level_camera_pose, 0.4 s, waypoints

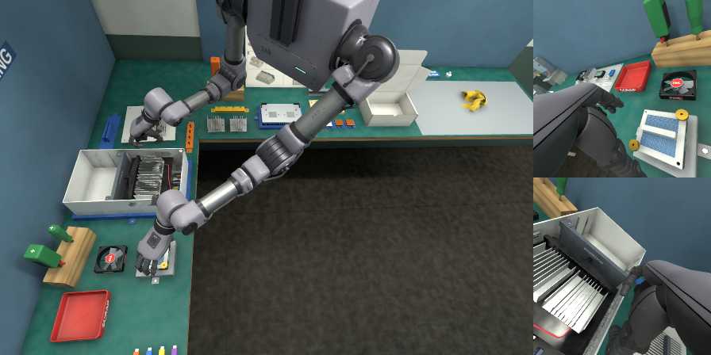R -389 895 709, 10 99 3, -98 10 -15, 29, tips 16 14 112, 23 72 110, 5 43 74, -11 41 66, -27 37 59. L -278 918 290, 0 100 0, 64 0 77, 96, tips 15 12 123, 26 -105 124, 5 -106 125, -16 -106 122, -40 -102 103. Base. Camera 1067, 7 84 54, 100 -8 0
R403724427510599503402510485029t500500500i500500500m500500500r500500500l500500500 L430729323500600500564500577096t500500500i500500500m500500500r500500500l500500500 B500500500

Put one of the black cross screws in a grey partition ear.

R418727447514599505402514486010t500516497i499490500 L430729322500600500564500577096
